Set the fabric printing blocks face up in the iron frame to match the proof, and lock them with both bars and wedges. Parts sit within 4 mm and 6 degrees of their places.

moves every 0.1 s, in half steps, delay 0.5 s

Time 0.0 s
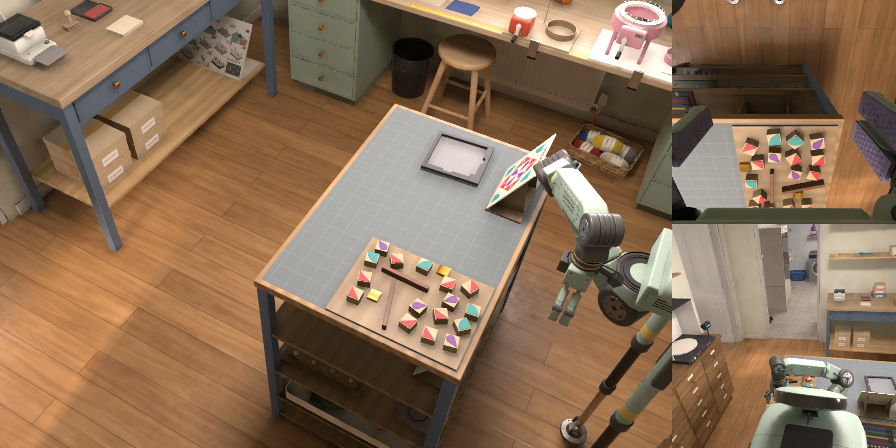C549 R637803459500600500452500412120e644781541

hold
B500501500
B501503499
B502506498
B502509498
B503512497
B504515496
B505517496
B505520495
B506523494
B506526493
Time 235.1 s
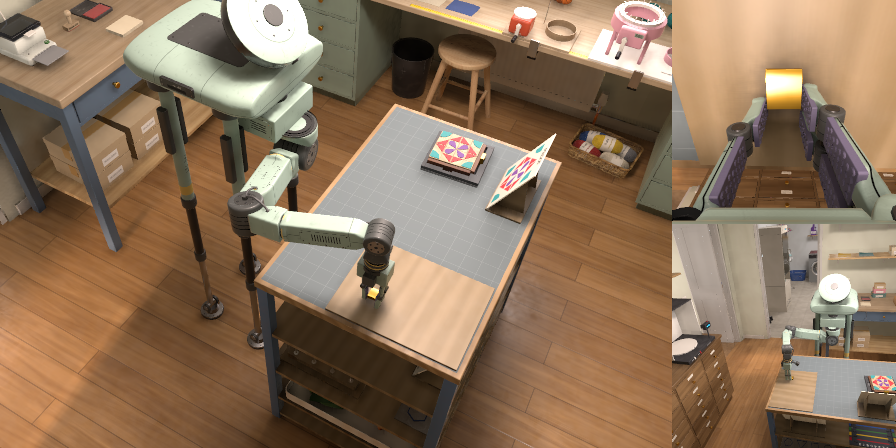C549 R532857500500600499589500455030e448811530

R556496613489500502500
R557500614489500500500
R557500609491500501500
R558500612491500501500
R556500611489500500500e606492506
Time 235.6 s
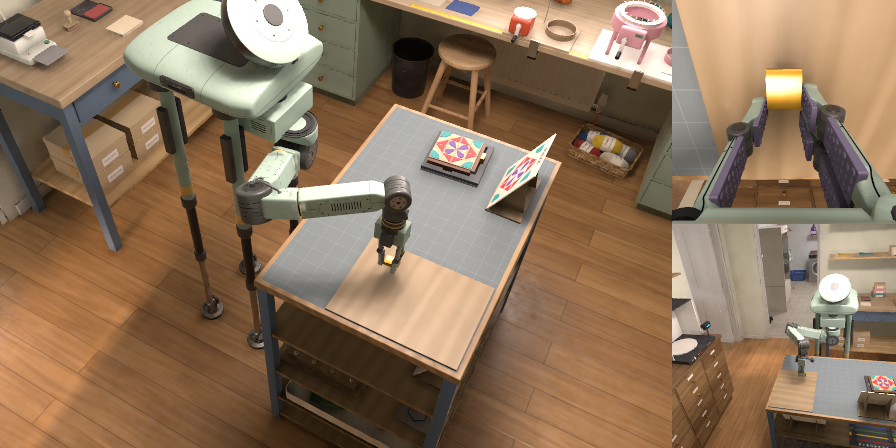C549 R544847523499599490589496455030e454803530

R554500610489500500500e615500511
R557502614489500500500
R557500614489500502500e623480541
R556498611489498502500e628502545
R557500609489498500500e624502558
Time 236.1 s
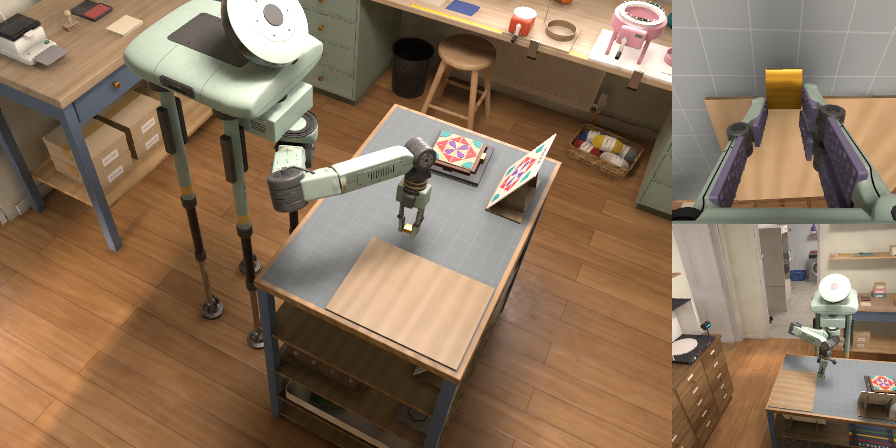C549 R559847553497598479589493455030e475792532

R557502609489500500500
R556500613489500500500
R556500613491498501500
R551500601491498501500
R542502585491498501500
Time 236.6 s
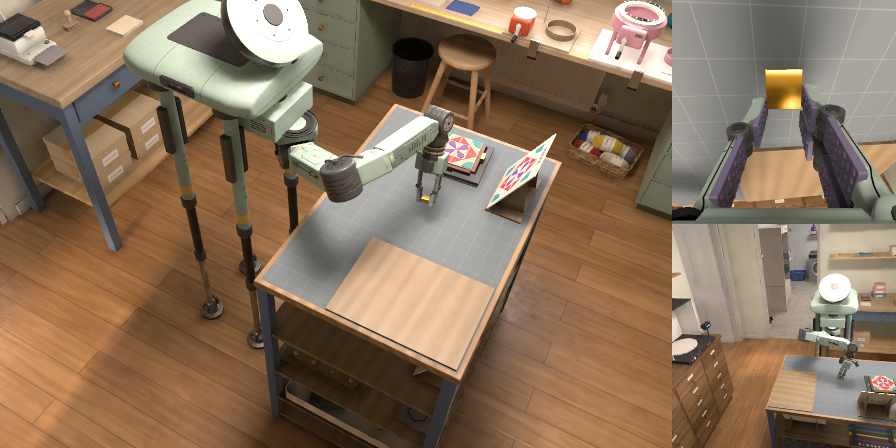C549 R576847587495594467590489457030e515790544

R530516559494498500500
R519530536
R509524516
hold
hold
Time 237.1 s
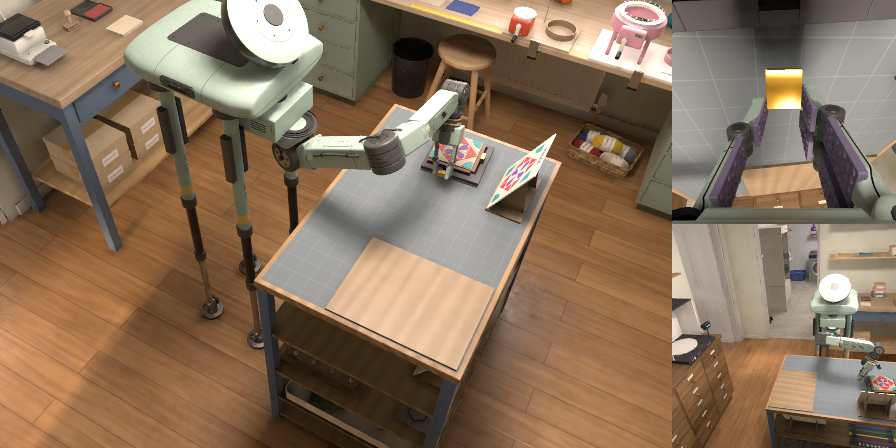C549 R589848613494591458590487458030e537788564

hold
R502502505
R503504510
R505502510
R504500508
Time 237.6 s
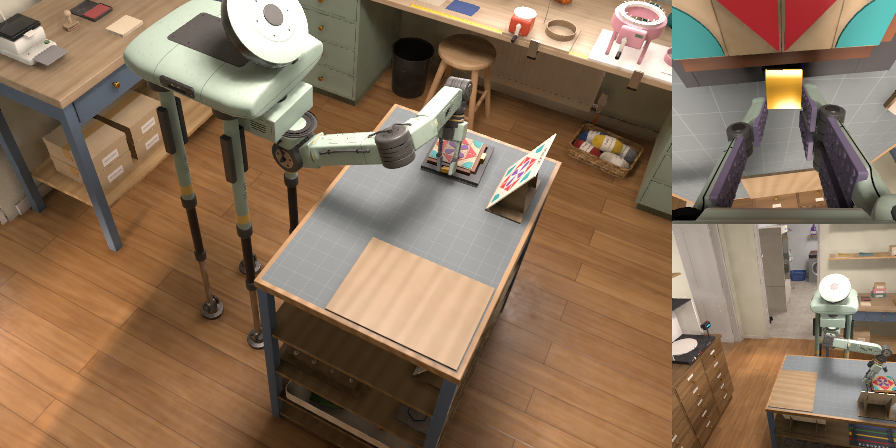C549 R593852620494590456590486459030e544791573

R504494508503500497500
R503490510510498495500
R501488509518496491500
R500490511526496488500
R503492510533496486500
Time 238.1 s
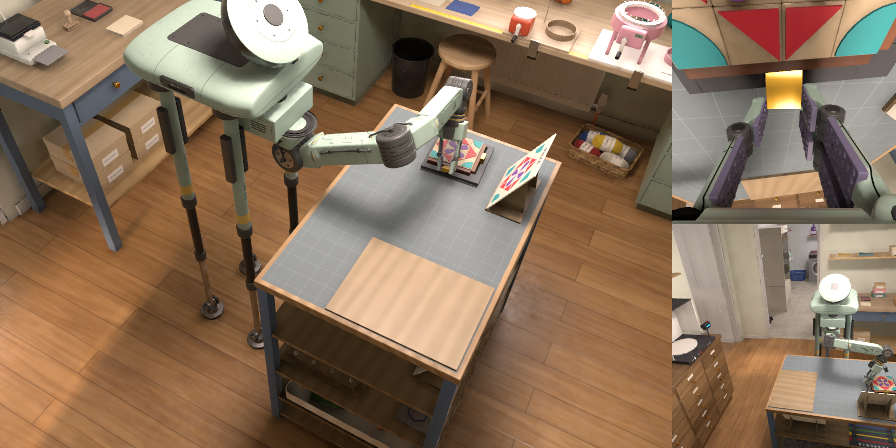C549 R594852621494590456590486459030e545791574

R503496510534496487500
R504500508532496488500
R502502507527496488500
R500502506520498490500
R498500506513498494500
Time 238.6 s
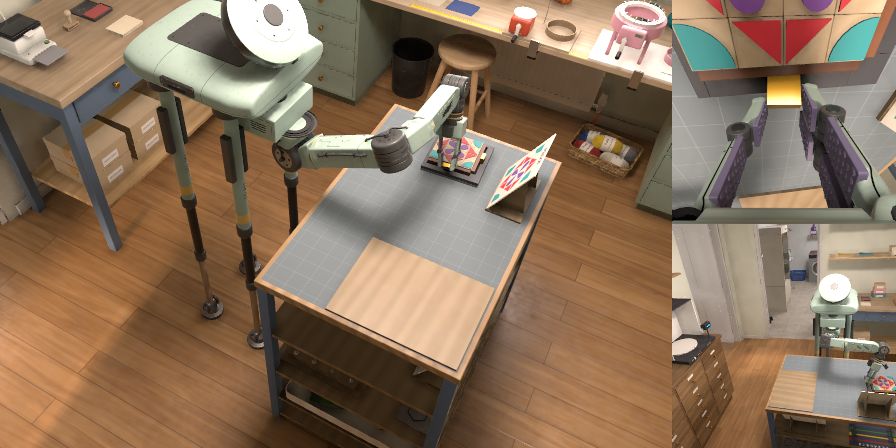C549 R594850624502596470590485459030e542791569

R497500503510498497500
R498502499510498501500
R501506498512500508500
R505506498512500515500
R505504498507500511500
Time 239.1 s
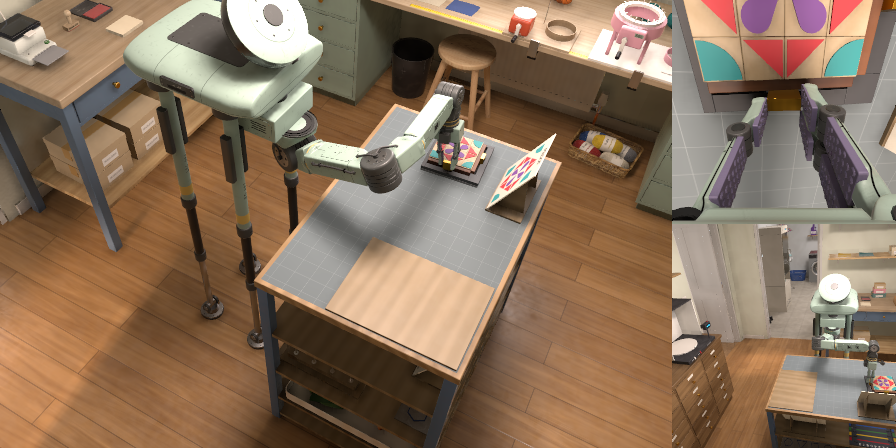C549 R594850625513599495590486459030e534797555

hold
R500500500500500500500
hold
hold
R501504498503500503500
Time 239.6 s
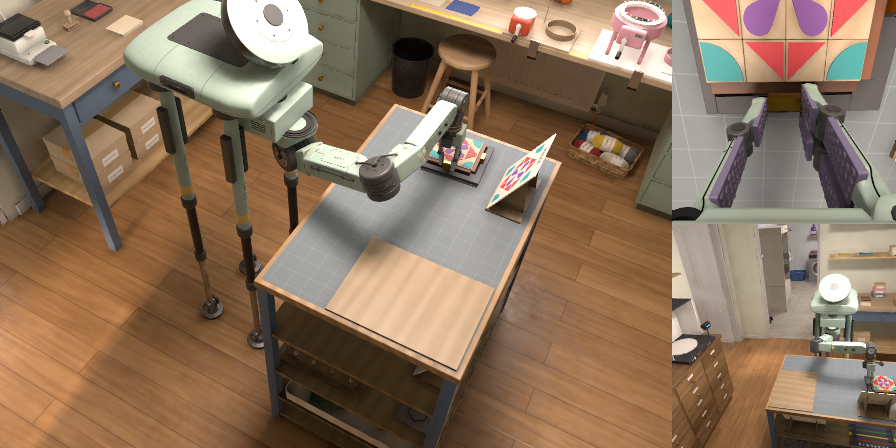C549 R595851625507600505591496459030e534802553

R501508496506500506500
R501510496
R501506498502500501500
hold
hold
R500502500499500502510
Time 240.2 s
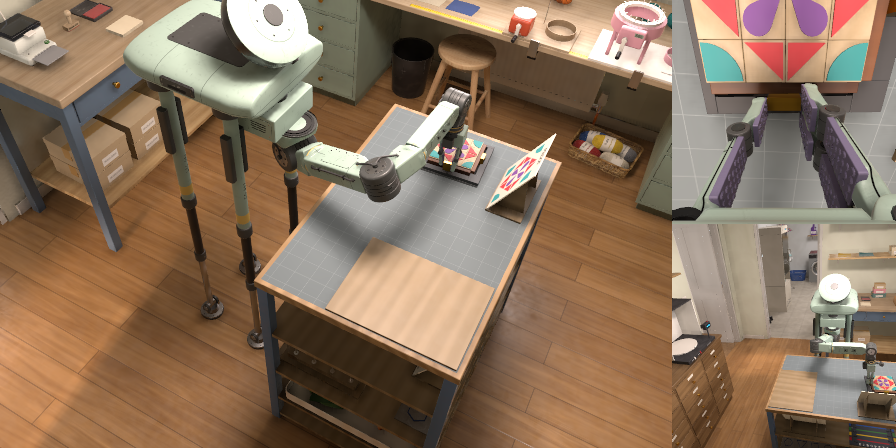C549 R595852625505600506591498459030e535803552

R500502500500500500507
R500502500500500500500
hold
hold
hold
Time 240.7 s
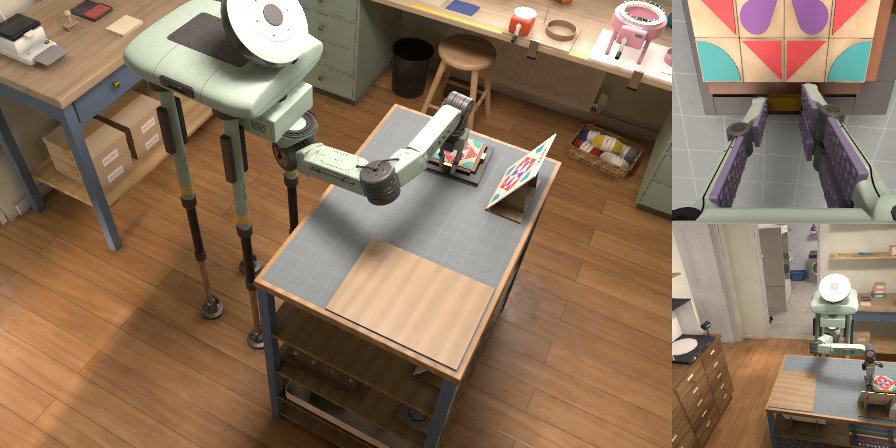C549 R595853624504600508591500459030e535804552

R500494500
R500486500
R500476500
R498468499500500500513
R492456499497500501500
R485446499
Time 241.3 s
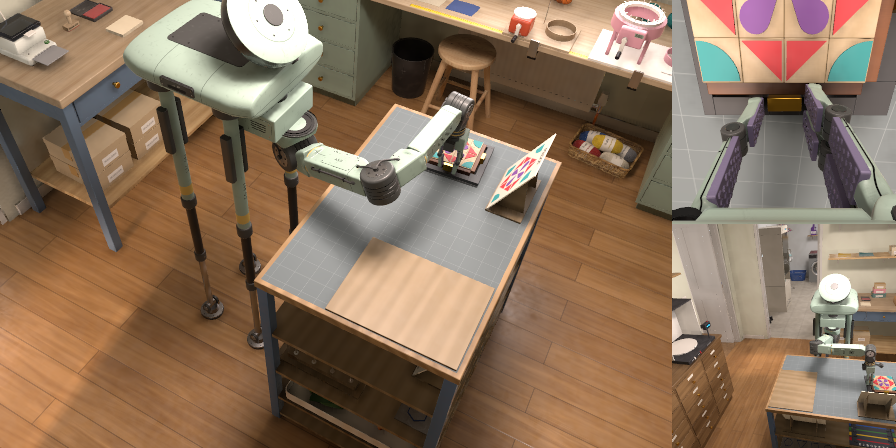C549 R595853624503600508591500459037e535804552

R477440498495500502500
R471438498492500504500
R471440498492500504500
R473442499492500504500
R479456499
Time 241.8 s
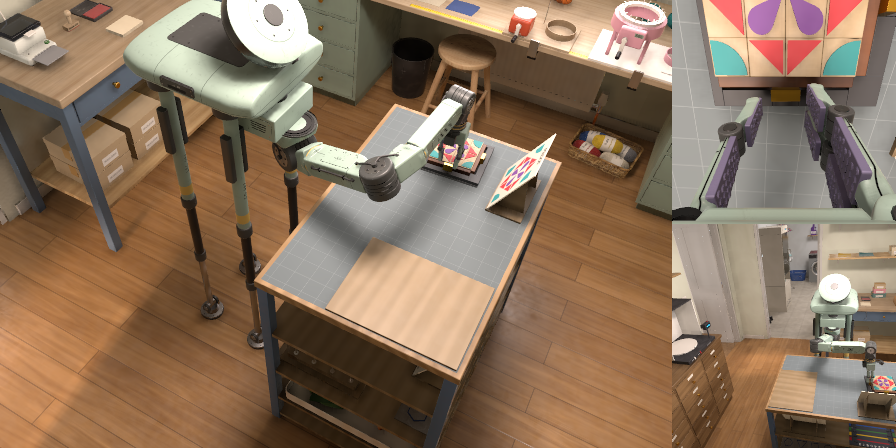C549 R594844624503600507591500459047e533799553

R485472499497500501500
R492486499
hold
hold
hold
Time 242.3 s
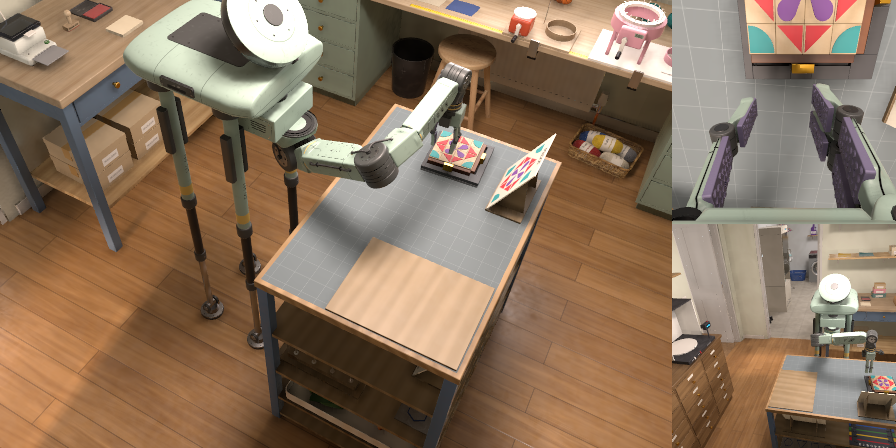C549 R587829624501600501591500458050e531791556

hold
hold
hold
hold
hold
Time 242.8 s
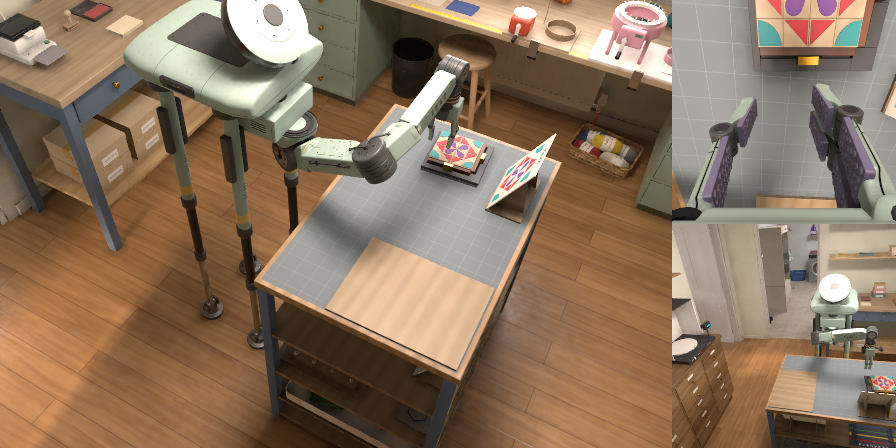C549 R585825624500600500591500458050e530788556

hold
hold
hold
hold
hold
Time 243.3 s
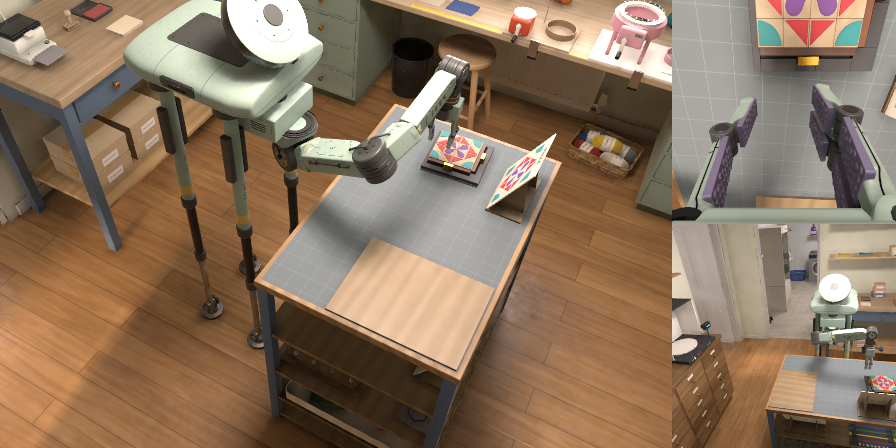C549 R585825624500600500591500458050e530788556

done
